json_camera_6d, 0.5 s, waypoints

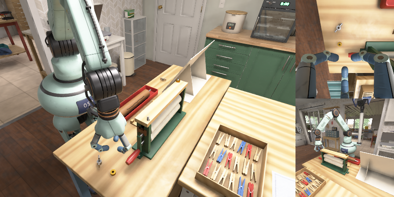R -114 164 569, -2 81 59, 90 -24 36, 34, tips 0 -25 132, 22 13 133, -21 13 133. Base. Camera 598, 2 -81 -58
{"arm": {"position": [-0.114, 0.164, 0.569], "rotation": [-0.433, -0.539, 0.723, 0.901, -0.244, 0.358], "gripper": 0.034, "thumb": [0.000, -0.025, 0.132], "index": [0.022, 0.013, 0.133], "middle": [-0.021, 0.013, 0.133]}, "base": [0.000, 0.000, 0.000]}

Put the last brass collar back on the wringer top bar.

{"arm": {"position": [-0.130, 0.256, 0.610], "rotation": [-0.432, -0.534, 0.727, 0.902, -0.239, 0.360], "gripper": 0.034, "thumb": [0.000, -0.025, 0.132], "index": [0.021, 0.012, 0.132], "middle": [-0.021, 0.012, 0.132]}, "base": [0.000, 0.000, 0.000]}
